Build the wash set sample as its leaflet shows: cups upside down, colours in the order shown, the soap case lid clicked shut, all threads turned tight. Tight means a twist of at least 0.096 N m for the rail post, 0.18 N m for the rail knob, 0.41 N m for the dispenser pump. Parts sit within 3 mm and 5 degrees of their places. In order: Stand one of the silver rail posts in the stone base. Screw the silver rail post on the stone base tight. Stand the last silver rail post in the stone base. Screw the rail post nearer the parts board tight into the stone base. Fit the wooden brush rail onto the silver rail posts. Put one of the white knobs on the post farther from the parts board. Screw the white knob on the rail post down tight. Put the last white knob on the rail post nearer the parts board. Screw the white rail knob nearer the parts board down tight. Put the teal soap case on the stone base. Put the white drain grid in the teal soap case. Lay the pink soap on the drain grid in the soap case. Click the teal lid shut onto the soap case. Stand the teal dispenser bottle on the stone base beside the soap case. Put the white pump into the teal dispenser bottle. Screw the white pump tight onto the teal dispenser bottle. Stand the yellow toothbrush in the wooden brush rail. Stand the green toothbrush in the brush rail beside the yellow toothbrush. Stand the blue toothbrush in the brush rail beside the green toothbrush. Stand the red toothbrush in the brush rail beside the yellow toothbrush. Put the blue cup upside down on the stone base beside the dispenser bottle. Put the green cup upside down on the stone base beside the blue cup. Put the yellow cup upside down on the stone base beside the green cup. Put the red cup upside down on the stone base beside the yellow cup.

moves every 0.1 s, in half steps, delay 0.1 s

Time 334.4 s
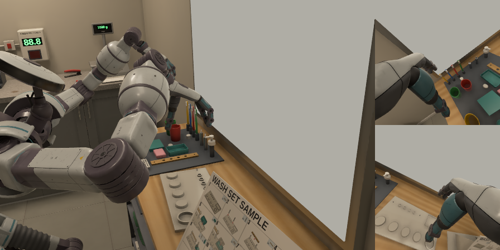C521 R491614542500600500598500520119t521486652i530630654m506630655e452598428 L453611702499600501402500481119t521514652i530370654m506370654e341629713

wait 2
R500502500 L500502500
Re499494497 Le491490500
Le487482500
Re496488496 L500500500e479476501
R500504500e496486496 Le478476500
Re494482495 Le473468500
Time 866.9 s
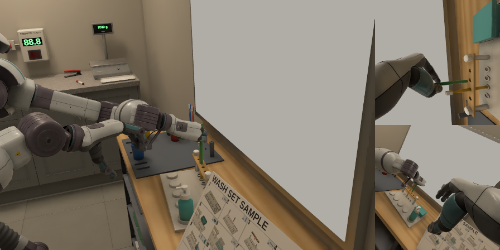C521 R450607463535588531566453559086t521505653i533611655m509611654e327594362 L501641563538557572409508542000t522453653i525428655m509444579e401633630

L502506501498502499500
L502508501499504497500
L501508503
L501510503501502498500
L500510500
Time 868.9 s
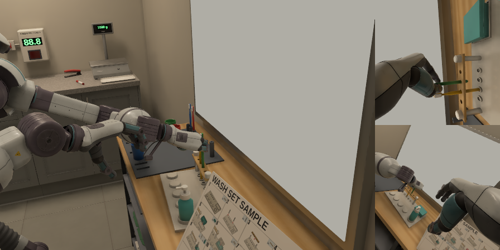C521 R450607463535588531566453559086t521505653i533611655m509611654e327594362 L501652563542557571411510544000t522453653i525428655m509444579e397638632

L500512500
L500512500
L500512500
L500512500
L500510500
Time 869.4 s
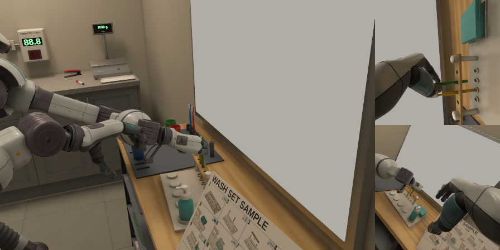C521 R450607463535588531566453559086t521505653i533611655m509611654e327594362 L501655563542557571411510544000t522453653i525428655m509444579e397640632

L500510500
L500510500
L500512500
L500512500
L500512500
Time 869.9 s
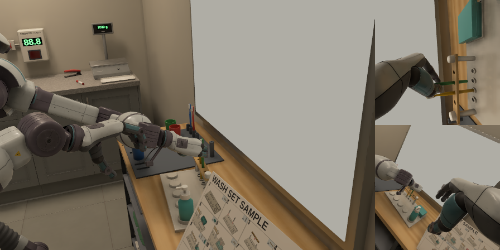C521 R450607463535588531566453559086t521505653i533611655m509611654e327594362 L501658563542557571411510544000t522453653i525428655m509444579e396641631

L500510500
L500512500
L500512500
L500512500
L500510500
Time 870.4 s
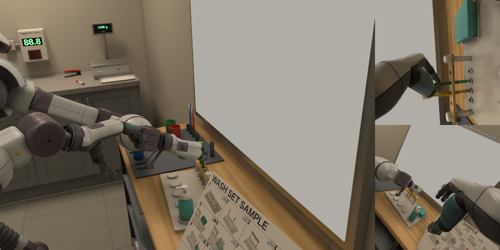C521 R450607463535588531566453559086t521505653i533611655m509611654e327594362 L501661563542557571411510544000t522453653i525428655m509444579e395643631

L500510500
L500510500
L500510500e498498504
L500508500
hold
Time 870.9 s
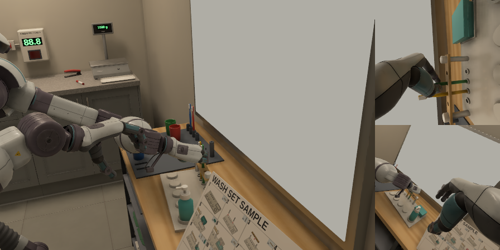C521 R450607463535588531566453559086t521505653i533611655m509611654e327593362 L501664563542557571411510544000t522453653i525428655m509444579e394643631

Lt504485495
L500502500
hold
Lt502493498i501509497
Lt499500500i500501500
Lt500501500i500499500
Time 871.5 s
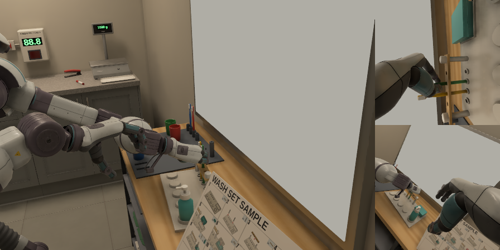C521 R450607463535588531566453559086t521505653i533611655m509611654e327593362 L501664563542557571411510544000t522454653i525428655m509444579e394643631

hold
Lt501501500i500499500
hold
Lt501505500i500495500m500500501
Lt500506500i499495500m500501506
Li499497500m500500507
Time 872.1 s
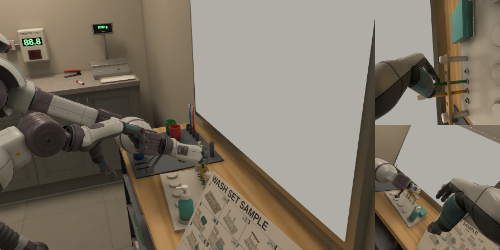C521 R450607463535588531566453559086t521505653i533611655m509611654e327593362 L501664563542557571411510544002t522457653i525425655m509444579e394643631

Li499500500m500500507
L497498496m500499505
L493494487m500500503
L485486476m500500503
L479476466
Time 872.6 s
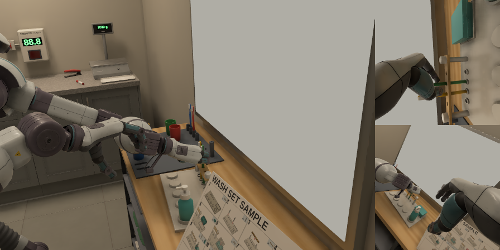C521 R450607463535588531566453559086t521505653i533611655m509611654e327593362 L500664562542557571411510544008t522461653i524422655m509444588e394643631

L481454467m500500502
L485426476m500502503e524472488
L490412497500500500500e522462505
L492420523500502500500e509464525
L489444555502506501500e488474557
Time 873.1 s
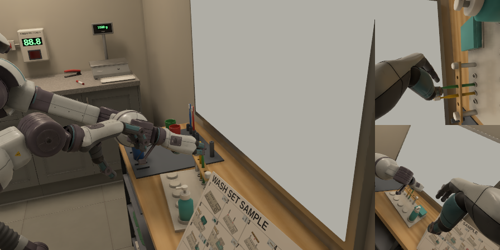C521 R450607463535588531566453559086t521505653i533611655m509611654e327594362 L496649556542557571411510545007t522461653i524422655m509446593e399639628

L485472587503510499500e463484587
L484494607503510499500e444490604
L482502615504510500500e434488607
L480502614504512500500e426484605
L481500612505512498500e420480603
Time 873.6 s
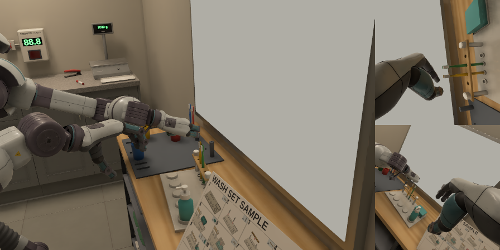C521 R450607463535588531566453559086t521505653i533611655m509611654e327594362 L492641578548555568415509553007t522461653i524422655m509446593e388634651

L481502612505512498500e419476597
L480504614504512500500e414474593
L482500615504512500500e411468586
L482500615503512499500e408462580
L481502608503510499500e410460570
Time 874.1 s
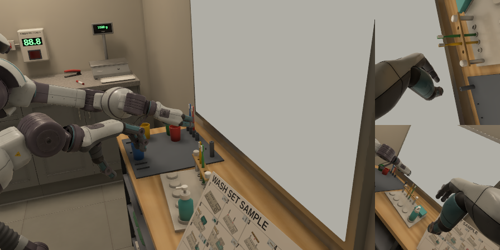C521 R450607463535588531566453559086t521505653i533611655m509611654e327594362 L487641609557551565422507562007t522462653i524422655m509446593e366627677

L483504600504510500500e416462560
L486506581503508499500e431470545
L491512559503506499500
L494520540503504499500
L496530532500504500500
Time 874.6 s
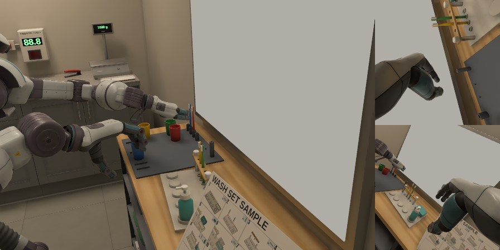C521 R450607463535588531566453559086t521505653i533611655m509611654e327594362 L483642632562548561428506569007t522462653i524422655m509446593e346618691

L494538545500506500500
L491536572503508499500
L488530595505510498500
L486522608505510498500
L485516612504512500500e438452528
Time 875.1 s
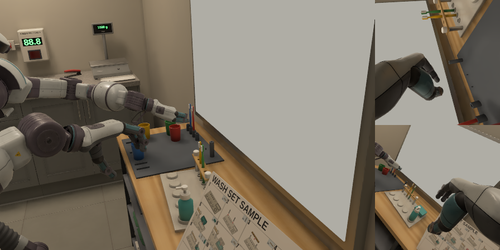C521 R450607463535588531566453559086t521505653i533611655m509611654e327594362 L481651648566547558432504573007t522462653i524422655m509446593e333616696

L485512612504514500500e441448525
L486506611503512499500e448452520
L486504606503512499500
L488504595504510500500
L490502574504508500500
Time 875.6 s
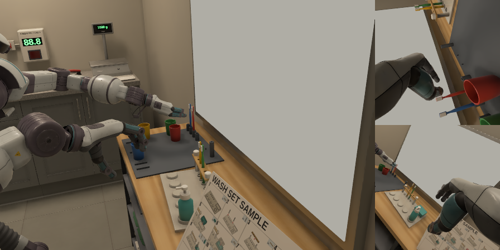C521 R450607463535588531566453559086t521505653i533611655m509611654e327594362 L478654678573544552441502581007t522462653i524422655m509446593e318603702

L493504555503506499500
L494506545502504501500
L496516532500504500500
L498526521
L497530510
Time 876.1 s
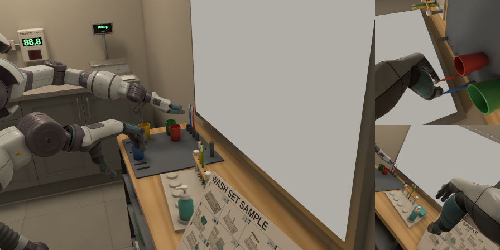C521 R450607463535588531566453559086t521505653i533611655m509611654e327594362 L476655693576542549446501584007t522462653i524422655m509446593e315597703

L500514504502500501500
hold
hold
hold
hold
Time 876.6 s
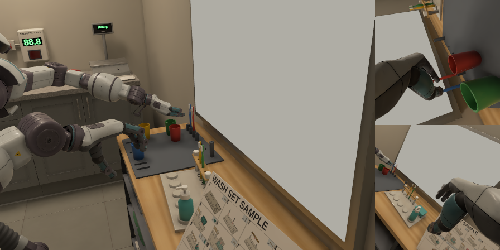C521 R450607463535588531566453559086t521505653i533611655m509611654e327594362 L476659694576542549446500584007t522462653i524422655m509446593e315598703

hold
L512504507t499503500i499497500
L526510511
L536516517
L538520522t500501500
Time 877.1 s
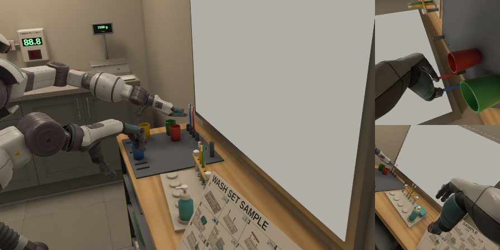C521 R450607463535588531566453559086t521505653i533611655m509611654e327594362 L479661696576542549446500584011t521464653i523420655m509446593e318598703

L535518523500498500500
L530514520
L524512515
L518510512
L512506507
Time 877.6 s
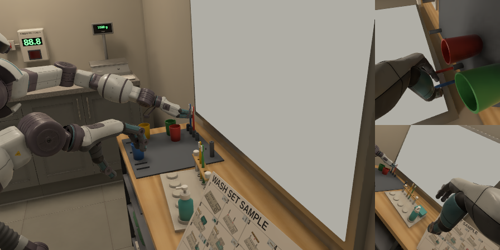C521 R450607463535588531566453559086t521505653i533611655m509611654e327594362 L488665701576542550445500584011t521464653i523419655m509446593e328598701

hold
hold
hold
Lt500498500i500503500
Lt500495500i501507500
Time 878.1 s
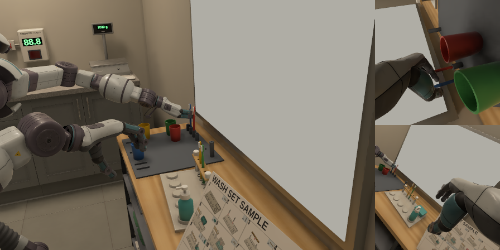C521 R450607463535588531566453559086t521505653i533611655m509611654e327594362 L489666702576542550445500584011t521464653i523419655m509446593e330598701

Lt500495500
Lt500495500i501507500
Lt500495500i501507500
Lt500496500i501507500
Lt500498500i501506500
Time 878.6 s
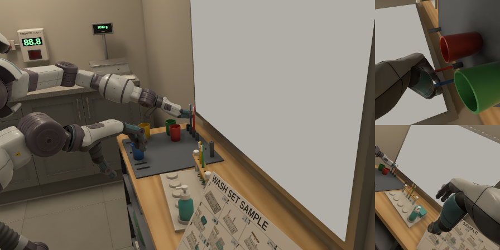C521 R450607463535588531566453559086t521505653i533611655m509611654e327594362 L489666702576542550445500584000t521458654i524429656m509446593e330598701

Lt500494498i501507497m500500499
Lt501487496i502513495m500500496
Lt502482494i503516493
L500498500m500500496
L500490500i503517494m500500496
